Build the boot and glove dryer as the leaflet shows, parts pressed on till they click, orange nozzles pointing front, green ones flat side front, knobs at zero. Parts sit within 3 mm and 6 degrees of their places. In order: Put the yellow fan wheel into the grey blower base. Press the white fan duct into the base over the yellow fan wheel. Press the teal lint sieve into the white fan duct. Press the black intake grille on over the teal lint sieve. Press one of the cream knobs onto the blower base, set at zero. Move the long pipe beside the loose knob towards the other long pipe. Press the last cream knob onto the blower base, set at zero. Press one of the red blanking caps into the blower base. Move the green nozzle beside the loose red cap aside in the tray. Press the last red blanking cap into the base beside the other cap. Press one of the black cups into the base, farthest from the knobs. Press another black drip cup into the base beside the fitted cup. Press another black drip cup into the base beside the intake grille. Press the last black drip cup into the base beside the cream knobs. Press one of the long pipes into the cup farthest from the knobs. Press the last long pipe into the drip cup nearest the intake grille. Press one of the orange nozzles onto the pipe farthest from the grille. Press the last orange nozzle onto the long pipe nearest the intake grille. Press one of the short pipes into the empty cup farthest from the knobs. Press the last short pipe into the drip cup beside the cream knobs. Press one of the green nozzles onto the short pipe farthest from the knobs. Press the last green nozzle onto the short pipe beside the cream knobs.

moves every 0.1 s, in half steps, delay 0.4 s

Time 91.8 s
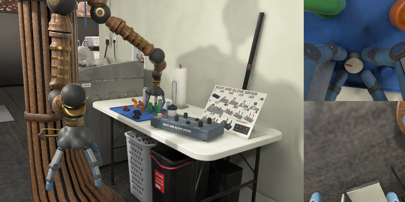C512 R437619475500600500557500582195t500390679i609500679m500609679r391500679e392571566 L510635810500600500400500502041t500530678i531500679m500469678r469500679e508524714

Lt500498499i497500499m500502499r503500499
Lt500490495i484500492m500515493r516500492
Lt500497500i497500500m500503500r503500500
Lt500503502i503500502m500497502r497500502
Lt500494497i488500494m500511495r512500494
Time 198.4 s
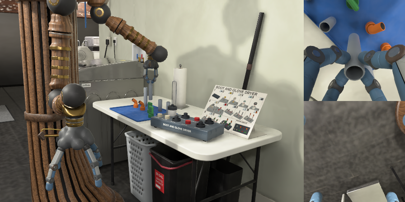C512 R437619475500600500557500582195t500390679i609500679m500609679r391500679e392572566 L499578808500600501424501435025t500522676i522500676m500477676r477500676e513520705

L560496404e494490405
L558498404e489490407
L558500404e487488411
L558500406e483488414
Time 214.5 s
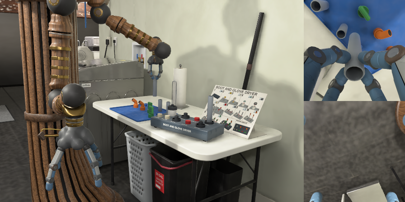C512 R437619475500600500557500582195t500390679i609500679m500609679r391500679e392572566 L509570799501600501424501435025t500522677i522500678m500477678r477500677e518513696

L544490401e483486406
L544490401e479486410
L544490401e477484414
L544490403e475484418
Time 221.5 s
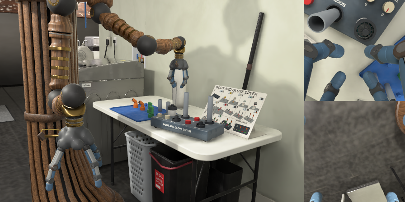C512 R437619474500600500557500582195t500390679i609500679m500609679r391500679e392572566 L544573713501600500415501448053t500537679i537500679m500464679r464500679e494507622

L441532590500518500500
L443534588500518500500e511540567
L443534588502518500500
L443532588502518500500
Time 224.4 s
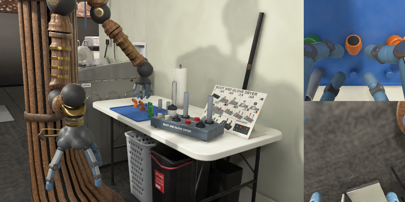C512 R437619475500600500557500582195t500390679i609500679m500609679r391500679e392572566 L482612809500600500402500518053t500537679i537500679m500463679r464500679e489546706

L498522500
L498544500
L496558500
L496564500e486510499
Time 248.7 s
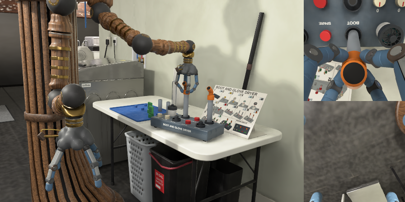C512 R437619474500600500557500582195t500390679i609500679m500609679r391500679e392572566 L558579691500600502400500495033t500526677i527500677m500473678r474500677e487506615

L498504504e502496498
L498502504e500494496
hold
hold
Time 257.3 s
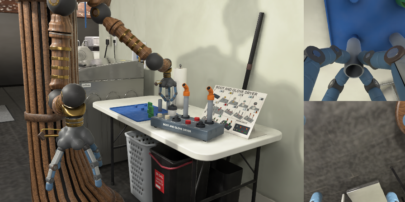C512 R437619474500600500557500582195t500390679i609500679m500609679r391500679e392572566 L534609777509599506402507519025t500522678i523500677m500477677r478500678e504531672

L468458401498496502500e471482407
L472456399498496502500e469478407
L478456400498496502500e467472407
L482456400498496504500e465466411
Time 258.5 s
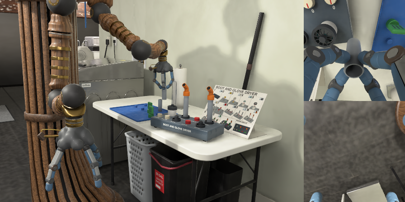C512 R437619474500600500557500582195t500390679i609500679m500609679r391500679e392572566 L523576720509599507401508509025t500522678i523500677m500477677r478500678e486513618

L537454409498496502500
L543460409498494502500e467452463
L551474412498494500500e472456470
L559488412498496500500e478468478
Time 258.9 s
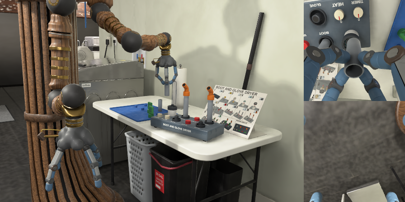C512 R437619474500600500557500582195t500390679i609500679m500609679r391500679e392572566 L527565698508599507400507506025t500522678i523500677m500477677r478500678e474502603

L565498413498496500500e485480487
L569504419500496500500e496484494
L573506422498496500500e506486498
L576506426498496498500e514488503
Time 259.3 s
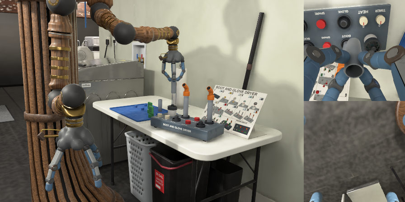C512 R437619474500600500557500582195t500390679i609500679m500609679r391500679e392572566 L537558678507600507400506502025t500522678i523500677m500477677r478500678e466492595

L580508432498496498500e525490510
L579512438498496498500e533494515
L566528451e531504517
L549548466498498498500e525516518
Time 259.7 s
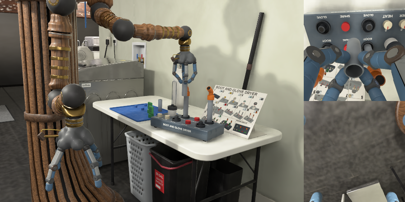C512 R437619474500600500557500582195t500390679i609500679m500609679r391500679e392572566 L553559659505600507400505498025t500522678i523500677m500477677r478500677e465488593

L532574480e518534522
L521592490e512546523
L513594493498500498500e508548523
L510582497e508540521
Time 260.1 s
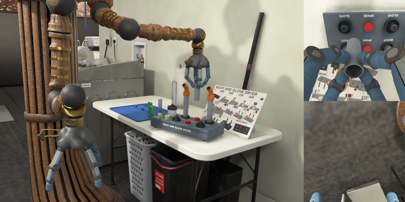C512 R437619474500600500557500582195t500390679i609500679m500609679r391500679e392572566 L569564646505600508400505496025t500522678i523500677m500477677r478500677e471487596

L504562500
L500540502498500498500
L498518504
hold
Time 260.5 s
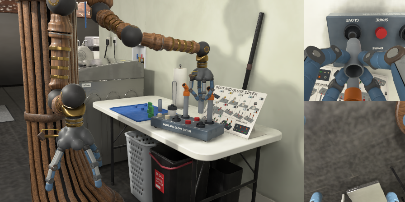C512 R437619474500600500557500582195t500390679i609500679m500609679r391500679e392572566 L574583642505600508400505495025t500522678i523500677m500477677r478500677e474496600

hold
hold
hold
hold
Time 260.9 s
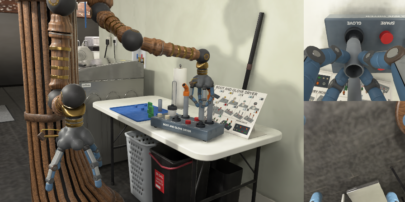C512 R437619474500600500557500582195t500390679i609500679m500609679r391500679e392572566 L575590642505600507400506495025t500522678i523500677m500477677r478500677e475500602

L498498504
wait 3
L498504504498500502500
L500510504
L500516504500500502500
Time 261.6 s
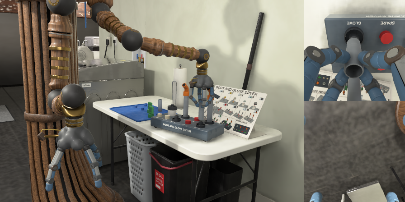C512 R437619474500600500557500582195t500390679i609500679m500609679r391500679e392572566 L575590642506600507400506495025t500522678i523500677m500477677r478500677e475500602

L498522504
L498528504
L498532502500500498500
L498534502e503514508
L498532502e505510508
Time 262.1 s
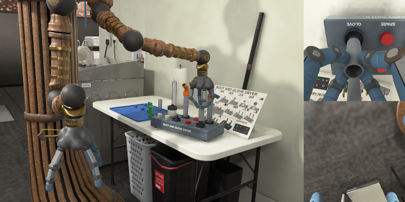C512 R437619474500600500557500582195t500390679i609500679m500609679r391500679e392572566 L575593642504600506400504495025t500522678i523500677m500477677r478500677e476501604

L498520502
hold
L498506502
L498504502
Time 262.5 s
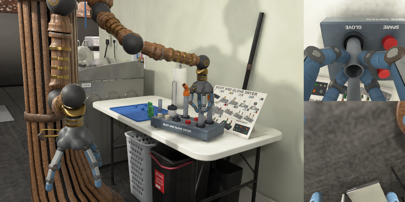C512 R437619474500600500557500582195t500390679i609500679m500609679r391500679e392572566 L575600643504600507400505495025t500522678i523500677m500477677r478500678e476505605

L498502502
hold
hold
Lt500487493i481500490m500519490r519500490
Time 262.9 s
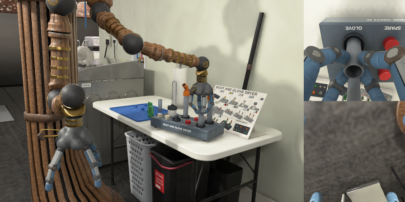C512 R437619474500600500557500582195t500390679i609500679m500609679r391500679e392572566 L575601643505600507400505495025t500522677i523500677m500477677r478500677e476505606

Lt500501500i499500500m500501500r501500500
Li501500500m500499500r499500500
L498504502t500501500i501500500m500499500r499500500
Lt500501499i501500499m500499499r499500499
Lt500502499i502500499m500498499r498500499
Lt500506500i506500500m500494500r494500500
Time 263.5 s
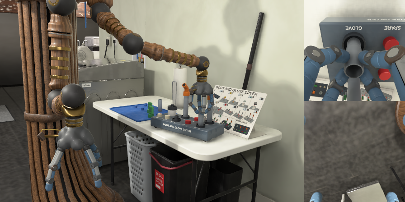C512 R437619474500600500557500582195t500390679i609500679m500609679r391500679e392572566 L575601643505600507400505495028t500523678i524500678m500476678r477500678e476505605

Lt500506501i507500501m500493501r493500501
Li504500501m500496501r495500501
Lt500502501i501500501m500499501
hold
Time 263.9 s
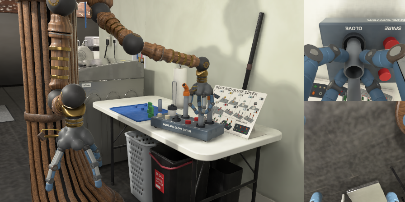C512 R437619474500600500557500582195t500390679i609500679m500609679r391500679e392572566 L575601643505600507400505495032t500526677i526500677m500474677r475500677e476505606

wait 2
L498486502
L498470502
L498448502
L498428504e503462484
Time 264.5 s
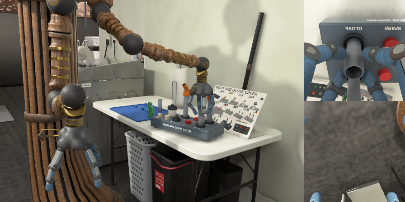C512 R437619474500600500557500582195t500390679i609500679m500609679r391500679e392572566 L575601643505600507400505495043t500531679i531500679m500469679r469500679e476505606

L498408506
L497398508
L495394512e507450485
L495394514e509446487
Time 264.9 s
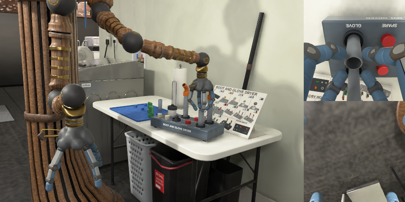C512 R437619474500600500557500582195t500390679i609500679m500609679r391500679e392572566 L575593642505600506400505495043t500531679i531500679m500469679r469500679e475503604

L495402518e509454491
L490416527e508462495
L482444549500502502500e510478501
L474468572500504500500e513494507
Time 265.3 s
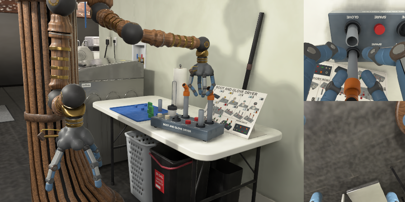C512 R437619474500600500557500582195t500390679i609500679m500609679r391500679e392572566 L574571644505600506400506495043t500531679i531500679m500469679r469500679e475492599

L467486590500504500500e517504511
L464494599502504500500e525508518
L462498603502504502500e526510520
L461498605502504500500e530512524
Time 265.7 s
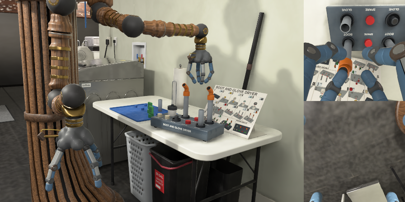C512 R437619474500600500557500582195t500390679i609500679m500609679r391500679e392572566 L571556652505600506400506496043t500531679i531500679m500469679r469500679e476484597

L462498603500504500500e532514527
L462498603500504500500e538510531
L462500603502504500500
L462502603502504500500
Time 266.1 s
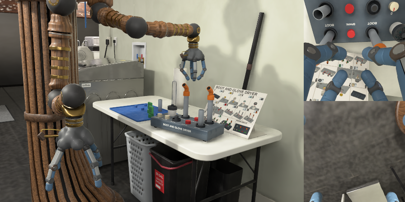C512 R437619474500600500557500582195t500390679i609500679m500609679r391500679e392572566 L564554673506600506400506499043t500531679i531500679m500469679r469500679e480485600

L462514601
L462526599500504500500e542524550
L464538597500504500500e540526551
L466544594500504500500e536534553
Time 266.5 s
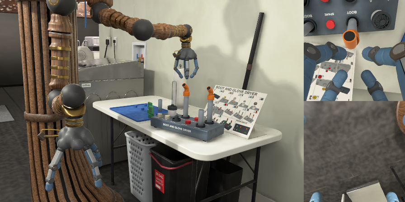C512 R437619474500600500557500582195t500390679i609500679m500609679r391500679e392572566 L556554695506600506400506503043t500531679i531500679m500469679r469500679e488487607

L465546591e534538557
L465546591502502500500e531538561
L464548593502504498500e529540565
L464548593500504498500e527540568
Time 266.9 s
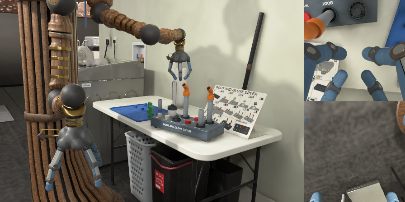C512 R437619474500600500557500582195t500390679i609500679m500609679r391500679e392572566 L548561717506600506400506506043t500531679i531500679m500469679r469500679e497493618

L465546591500504498500e524540572
L465546591e522538572
L467548592502504500500e520538576
L467546592e516536578
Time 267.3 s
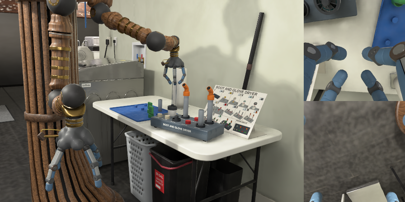C512 R437619474500600500557500582195t500390679i609500679m500609679r391500679e392572566 L541571737507600506401506509043t500531679i531500679m500469679r469500679e505501632

L465546591502504498500e512534579
L465546591e508534581
L465548591502504498500e505534585
L465548591502504498500e501532584
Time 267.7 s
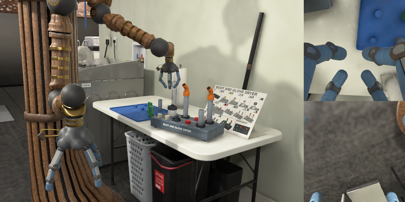C512 R437619474500600500557500582195t500390679i609500679m500609679r391500679e392572566 L534582757507600506401506512043t500531679i531500679m500469679r469500679e510509649

L465546591502504498500e497530586
L467544588e493528584
L470542578502502498500e492522576
L475536564502502498500
